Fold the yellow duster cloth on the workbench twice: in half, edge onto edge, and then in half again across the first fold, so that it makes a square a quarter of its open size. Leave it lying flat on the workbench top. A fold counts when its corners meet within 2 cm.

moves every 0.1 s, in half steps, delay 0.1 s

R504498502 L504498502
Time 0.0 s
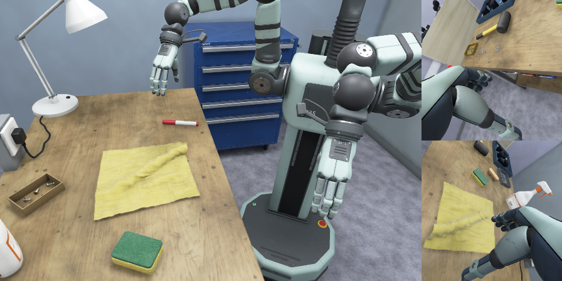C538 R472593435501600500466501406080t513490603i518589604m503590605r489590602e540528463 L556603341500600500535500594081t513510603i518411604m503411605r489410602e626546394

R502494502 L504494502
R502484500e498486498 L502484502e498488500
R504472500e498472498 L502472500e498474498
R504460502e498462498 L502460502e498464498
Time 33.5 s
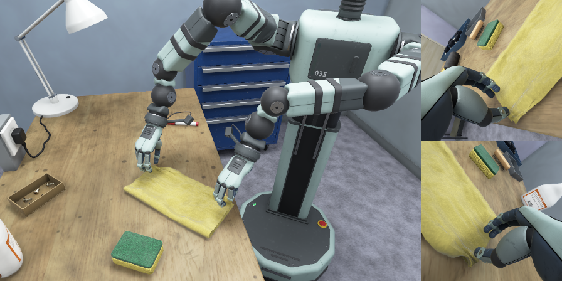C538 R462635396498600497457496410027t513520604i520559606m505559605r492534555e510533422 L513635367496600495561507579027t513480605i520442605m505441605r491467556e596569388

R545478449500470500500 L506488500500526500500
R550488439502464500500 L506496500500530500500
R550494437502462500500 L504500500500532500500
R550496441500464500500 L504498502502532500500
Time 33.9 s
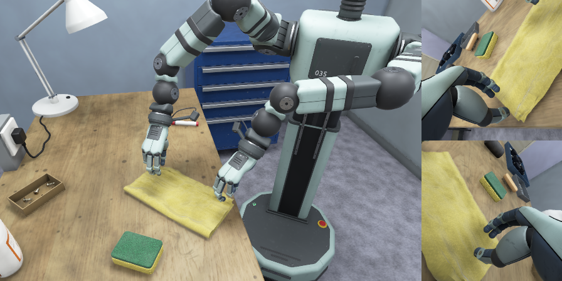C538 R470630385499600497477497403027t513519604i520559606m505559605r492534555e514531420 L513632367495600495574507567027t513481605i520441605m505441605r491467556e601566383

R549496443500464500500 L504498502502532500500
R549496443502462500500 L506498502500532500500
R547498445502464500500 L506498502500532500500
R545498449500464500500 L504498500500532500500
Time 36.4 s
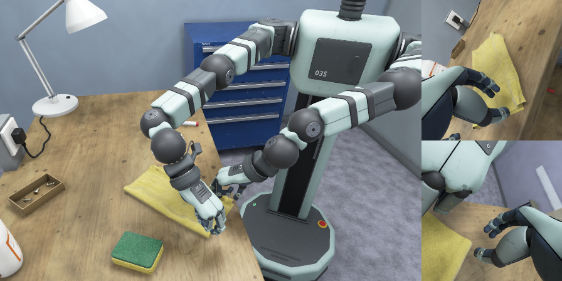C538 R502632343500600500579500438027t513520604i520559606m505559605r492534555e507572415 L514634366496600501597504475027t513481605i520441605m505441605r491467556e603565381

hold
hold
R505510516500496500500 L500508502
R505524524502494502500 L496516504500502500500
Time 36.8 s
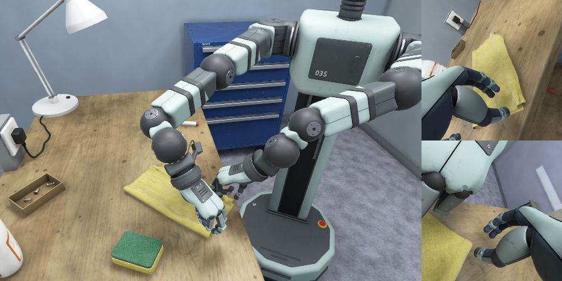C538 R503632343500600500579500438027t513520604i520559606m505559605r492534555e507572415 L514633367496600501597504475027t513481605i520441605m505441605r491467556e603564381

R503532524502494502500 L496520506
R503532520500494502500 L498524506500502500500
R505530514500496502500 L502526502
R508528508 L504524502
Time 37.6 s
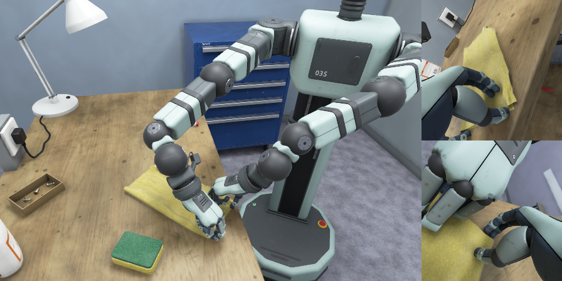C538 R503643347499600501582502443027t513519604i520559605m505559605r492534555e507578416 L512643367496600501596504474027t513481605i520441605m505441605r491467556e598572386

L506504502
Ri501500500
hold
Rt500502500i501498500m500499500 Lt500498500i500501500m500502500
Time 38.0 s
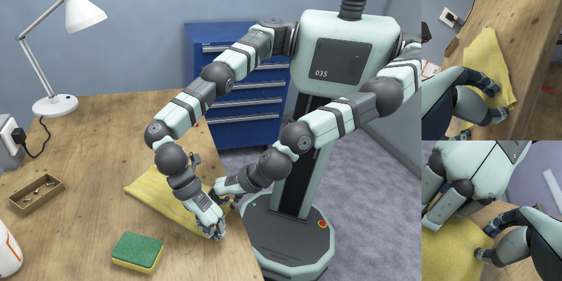C538 R502643347499600500582501442027t513520604i520559605m505559605r492534555e507578416 L513643367496600501596504474027t512480605i520441605m505441605r491467556e598573386

R504504506t500505500i500495500m500496500 L504506502t500495500i500504500m500505500
R504506506m500496500 L504508502
Rt500505500i500494500m500495500 Lt500494500i500505500m500505500
Rt500504500i500494500m500495500 Lt500494500i500505500m500505500
Rt500504500i500494500m500495500 Lt500494499i500505500m500505500
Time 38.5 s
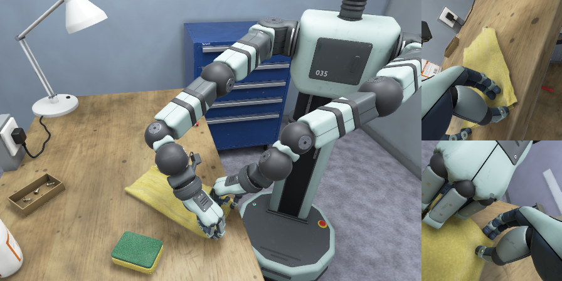C538 R503643347498600500582501442019t512523604i520555606m505555605r492534555e507578417 L513642367496600501596504474021t513479605i520445605m505446605r491467556e598573387

Rt500505500i500493499m500495500 Lt500492499i500505500m500505500
Rt500505500i500492499m500495500 L502510504i500505500m500505500
Rt500505500i499493499m500495500 Li500505500m500505500
Rt500505500i499495500m500495500 Lt500494500i500506500m500505500
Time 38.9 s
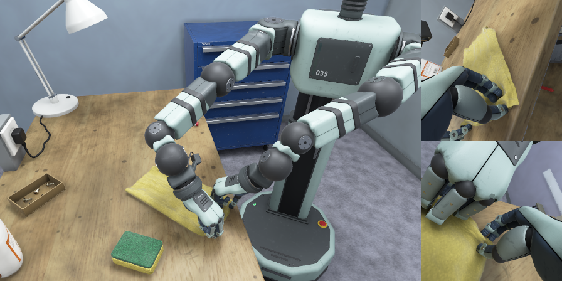C538 R503643347498600500582502442008t512527605i520548605m505549605r492534555e507578417 L513643367496600501596504474012t513475605i520451606m505452605r491467556e597573387

Rt500505500i500495500m500495500 Lt500494500i500506500m500505500
Rt500506500i500495500m500495500 Lt500494500i500506499m500505500
Rt500501499i500494498m500494499 Lt500492499i500507498m500506499
Rt500505499i499496499m500497499 L506510502t500491499m500506499
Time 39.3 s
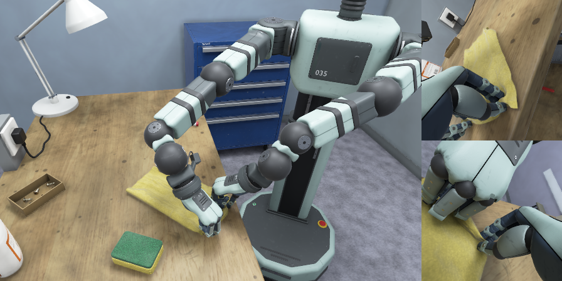C538 R502643348498600500582502442001t513530606i521544606m506544606r492534555e507578417 L512642367496600501596504474003t512472605i520456606m506457606r491467556e597573387

Rt500511497i499496499m499496498 Lt501492498i498504499m499503499
R502508504t501516495i498495498m499495497r500500498 Lt501486496i497506498m499506497r500500498
R502506504t501518494i498494497m499494496 L506508502t502482494i497508497m498509496
R502496506r500500497 L504498502r500500497
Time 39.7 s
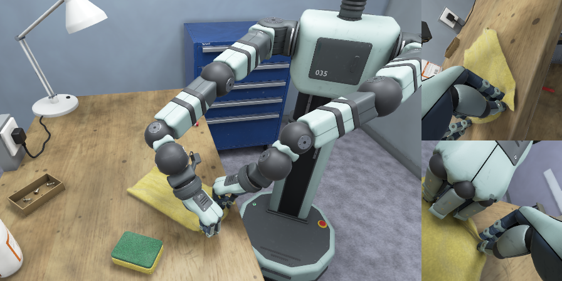C538 R502643347498600500582502442000t513530606i521541605m505542606r492534555e507578416 L512642367496600501596504474000t512471606i520459605m506458606r491467555e597573387

R500482508500500498500 L502484502502500502500
R500466508r500500498 L500468504502500504500r500500498
R501454510r500500498e494482502 L502456506502500506500r500500498
R501450512498500500500r500500498 L502452508500500506500r500500498
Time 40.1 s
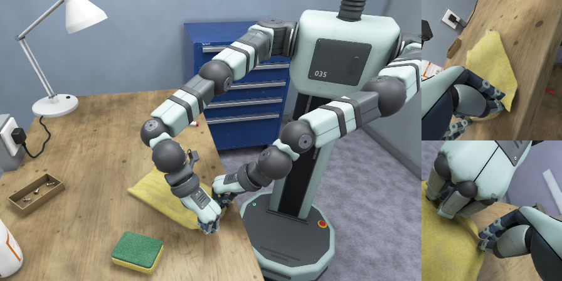C538 R501640348499600501582501442000t513532605i521542605m505542605r492534552e506576417 L511640367495600502596505474000t511469605i521461605m503459606r491467552e599571385

R501456512r500500498 L502456506500500506500r500500498
R503472510r500500498 L502472504r500499498
Rr500501498 L502490502r500499498
L502500502502500500500r500499498
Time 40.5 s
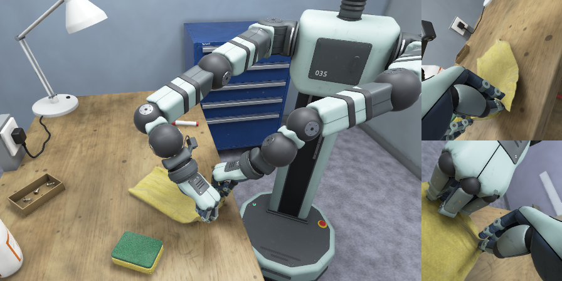C538 R501632349499600500582500442000t513532605i521542605m505542605r492534549e505572417 L511631367491600501596509474000t511469605i521461605m503460606r491466550e602566382

R506498504 L504500502
Rr499501499 Lr500499499
Lr500499499
Lr500499499
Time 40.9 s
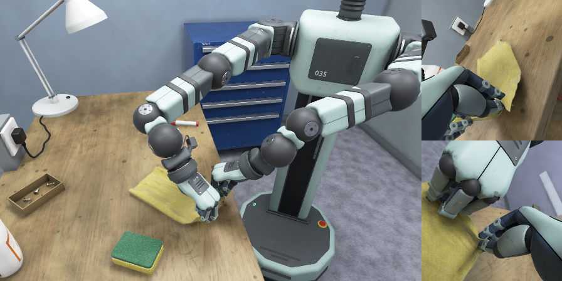C538 R501632349500600500582500442000t513532605i521542605m505542605r492535548e505572417 L511631367491600502596509474000t511469605i521461605m503460606r491465548e601566382

Rr500501499
R506486506 L504486502
R506464506500502500500 L506464502500502502500
R508442504500504500500 L508444502
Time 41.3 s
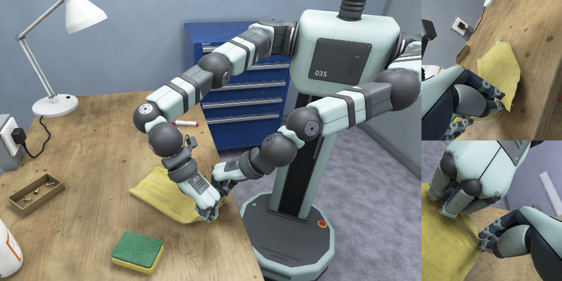C538 R501631349500600500582500443000t513532605i521542605m505542605r491536547e505571417 L511630367491600502596509474000t511469605i521461605m503460606r491464547e602565382

R510430505500504500500 L508430500500502504500
R510422503500504500500e500464500 L510424499502502504500
R510420503500504500500e500464502 L510420497502504504500
R510420503500506500500e504452500 L510418495502504504500
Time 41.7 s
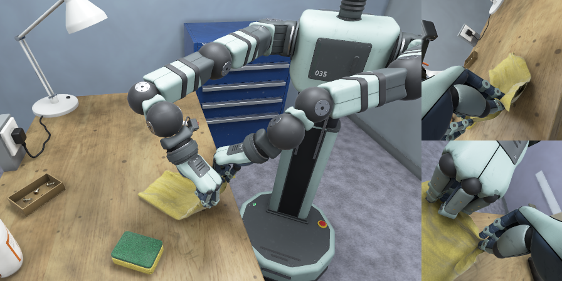C538 R501617348500600500580500440000t513532605i521542605m505542605r491536547e505564417 L511616367489599503595512472000t511469605i521461605m503460606r491464547e605557380

R510416501500506500500e508434502 L512414495
R510412499e510422509 L514412495502502502500
R514416499500504500500e507430512 L516416493502504504500
R514420499e505446514 L517422491
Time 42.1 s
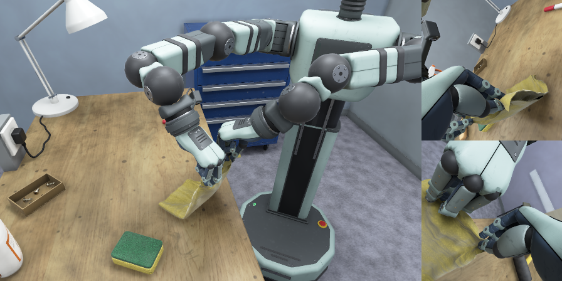C538 R502599347500600500578500437000t513532605i521542605m505542605r491536547e506550418 L513598365487599504594514470000t511469605i521461605m503460606r491464547e607547381

R512430495500504500500 L515428491500502504500
R512438495 L515436491e491480516
R510444495498502502500 L515444489502502502500e489486515
R510450495498502502500 L515452491e489486515
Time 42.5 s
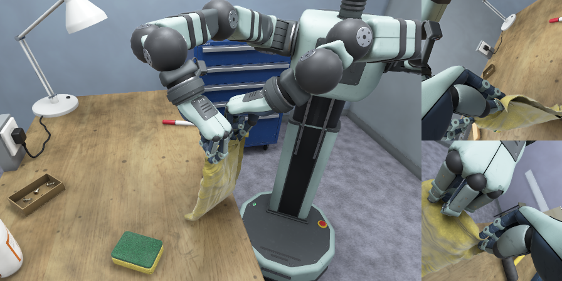C538 R504583345500600500576500436000t513532605i521542605m505542605r491536547e507541420 L515582362484599504594516469000t511469605i521461605m503460606r491464547e608540383

R512456495500502500500 L515456491e491486514
R510470499500502500500 L512470497500500502500e491494510
hold
hold
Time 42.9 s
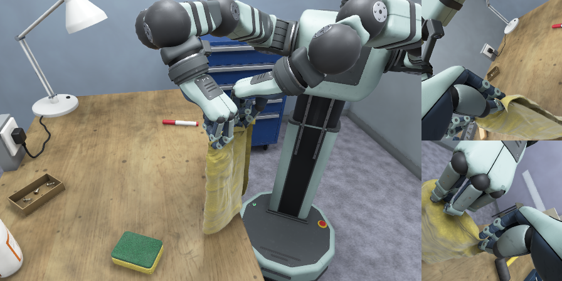C538 R505574343500600500576500435000t513532605i521542605m505542605r491536547e508539421 L517573360483598505593517468000t511469605i521461605m503460606r491464547e607537385

R504500504
hold
R506498504
hold
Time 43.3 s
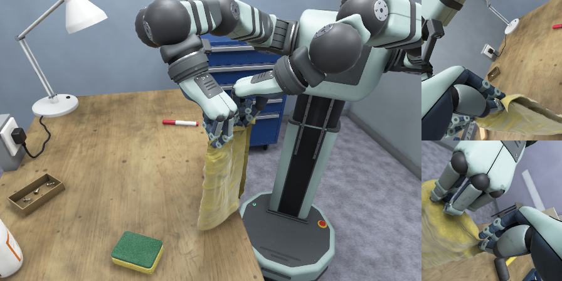C538 R505574343500600500575500434000t513532605i521542605m505542605r491536547e508539421 L517574360483598506593518468000t511469605i521461605m503460606r491464547e607537385

L508500504
L508500504
hold
hold
